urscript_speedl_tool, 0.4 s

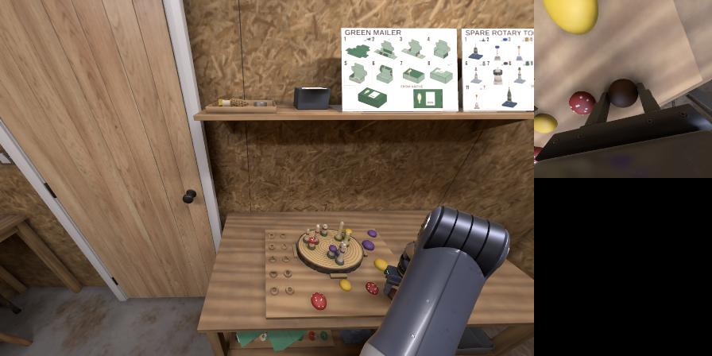R 494 728 381, -1 100 -1, 94 1 -33, 50. Base. Camera 760, 0 49 87, 100 0 0

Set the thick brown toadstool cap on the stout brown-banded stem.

speedl(in_tool([0.069, -0.100, -0.147, 0.00, 0.00, 0.00]), a=5)
rq_move(161)
set_base([0.000, 0.000, 0.000])
